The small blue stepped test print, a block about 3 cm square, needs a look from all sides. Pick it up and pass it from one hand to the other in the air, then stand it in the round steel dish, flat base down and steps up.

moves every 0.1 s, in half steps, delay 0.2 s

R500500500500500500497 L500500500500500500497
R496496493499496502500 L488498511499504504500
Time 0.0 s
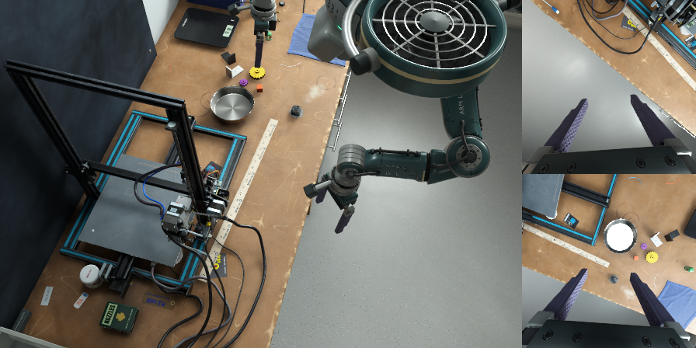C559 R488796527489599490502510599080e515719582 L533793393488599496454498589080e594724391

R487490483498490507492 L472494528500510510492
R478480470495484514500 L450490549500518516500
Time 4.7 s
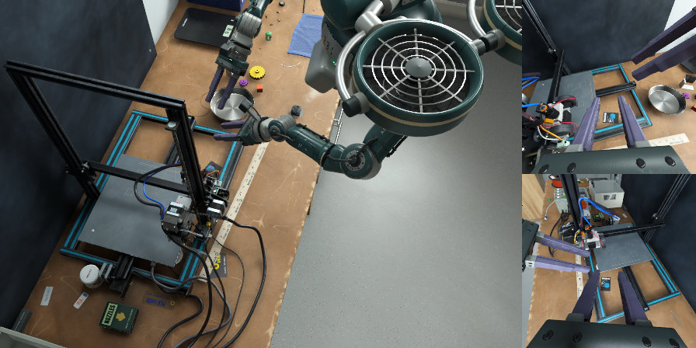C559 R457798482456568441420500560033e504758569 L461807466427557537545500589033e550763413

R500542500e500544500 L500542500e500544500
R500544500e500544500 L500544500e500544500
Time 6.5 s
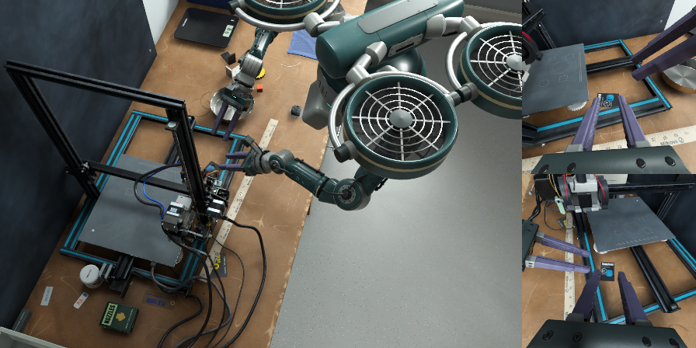C559 R457838482456568441420500559033e504797569 L461847466427557537545500589033e550802413

R500518500e498524500 L500518500e500524498
Re500510500
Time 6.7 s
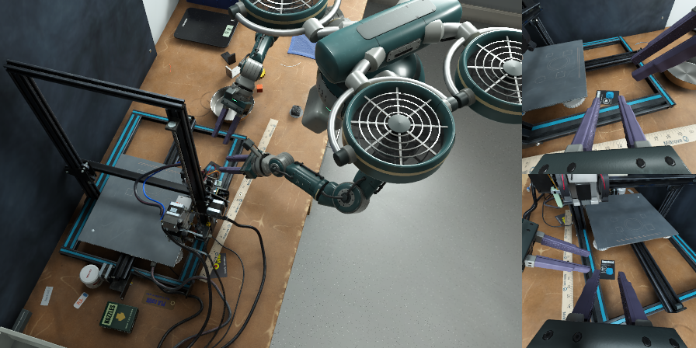C559 R457842482456568441420500559033e504802569 L461851466427557536545500589033e549807412

R500504500
hold
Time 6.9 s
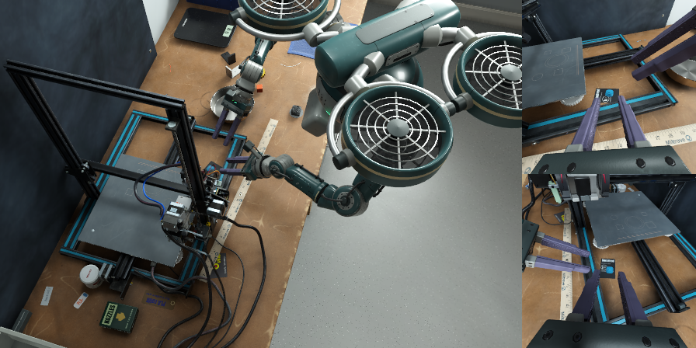C559 R457843482456568441420500559033e504805569 L461853466427557537545500589033e549809412

hold
hold
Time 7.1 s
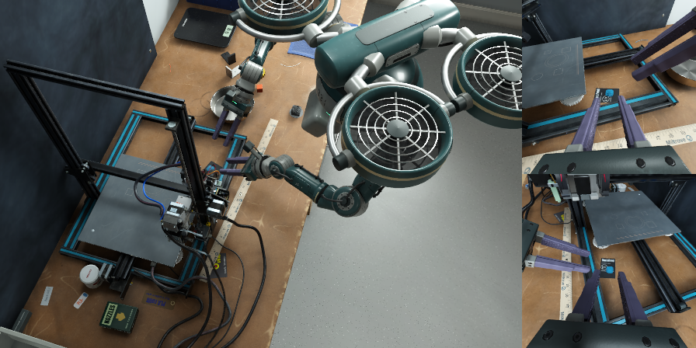C559 R457844482456568441420500560033e504805569 L461853466427557536545500589033e549810412

L483518508
L467532518e467494533
L451544529e452488549
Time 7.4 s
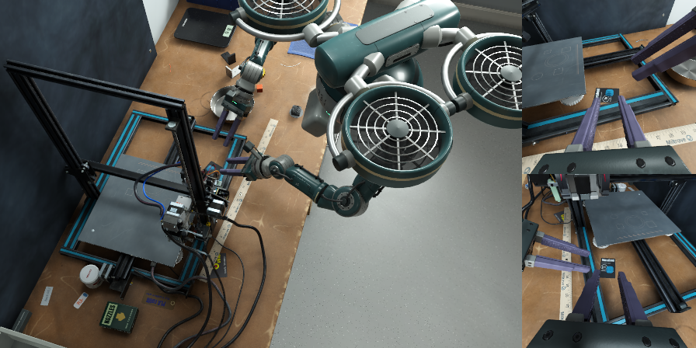C559 R457844482456568441420500559033e504805569 L461853466427557536545500589033e549810412

L449546527e449484560
L458540521
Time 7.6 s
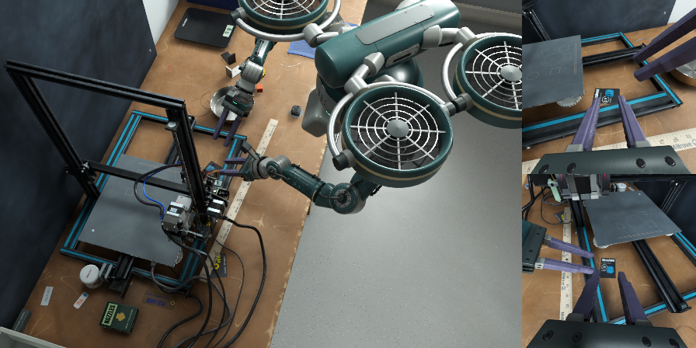C559 R457844482456568441420500560033e504805569 L458856468427557537545500589033e547809415

L469530516
L478524512
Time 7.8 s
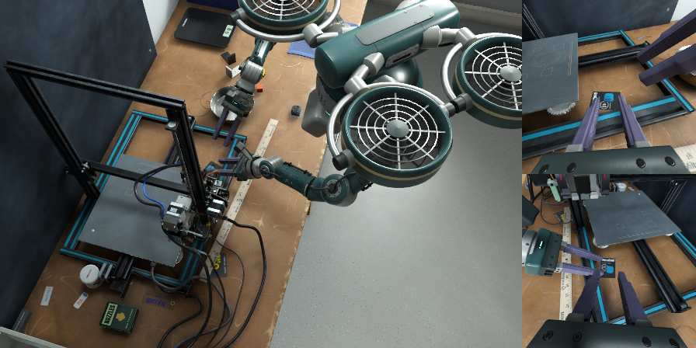C559 R457844482456568441420500560033e504805569 L453861471427557537545500589033e541808421

L482518509
L488510503
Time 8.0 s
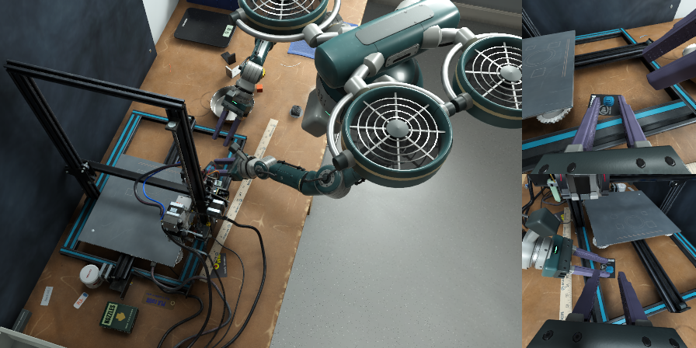C559 R457844483456568441420500560033e504805569 L450864472427557537545500589033e538807426

hold
hold
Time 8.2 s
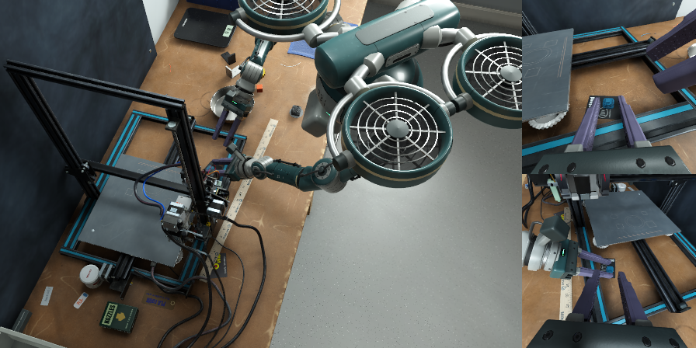C559 R457844483456568441420500560033e504805569 L448866474427557537545500589033e536806430

L502502500500500500486
hold
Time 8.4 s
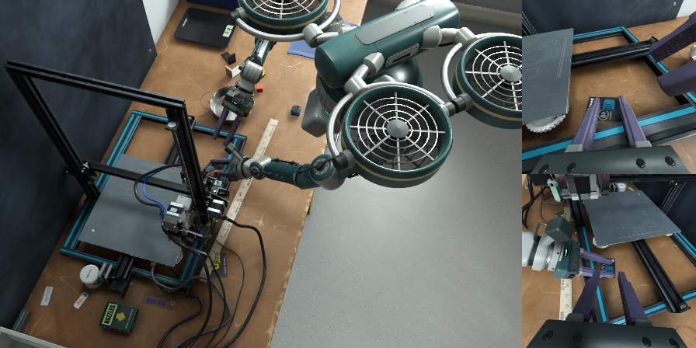C559 R457844483456568441420500560033e504805569 L447866473427557537545500589033e535805432

hold
L500502500
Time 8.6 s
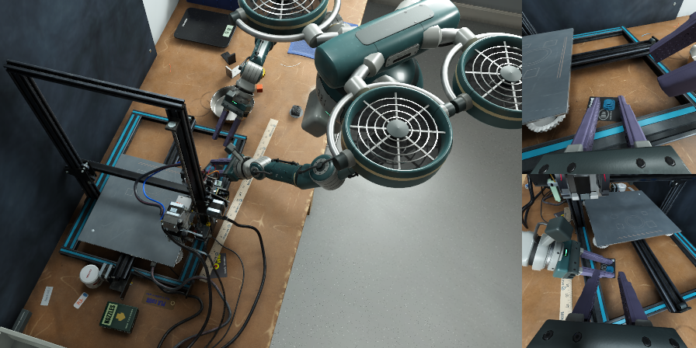C559 R457844482456568441420500559033e504805569 L447866473427557537545500589033e535805432

hold
hold
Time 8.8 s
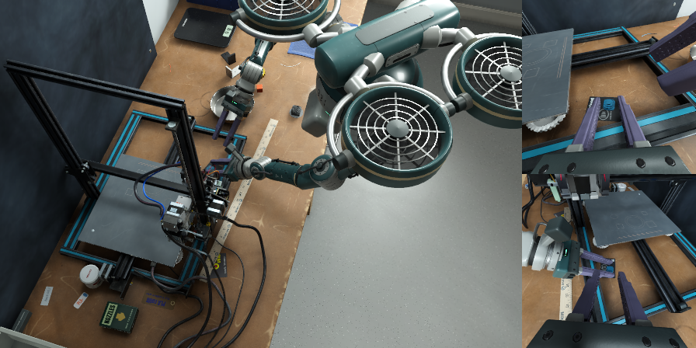C559 R457844482456568441420500559033e504805569 L447866473426557537545500589028e536805431

hold
L500502500500500498497
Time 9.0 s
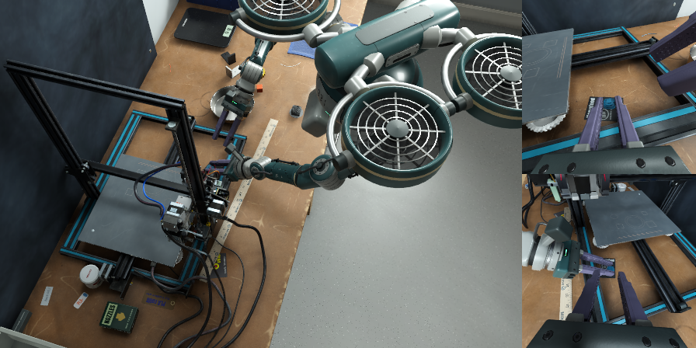C559 R457844482456568441420500559033e504805569 L447866473427557537545500589021e535805432

hold
hold
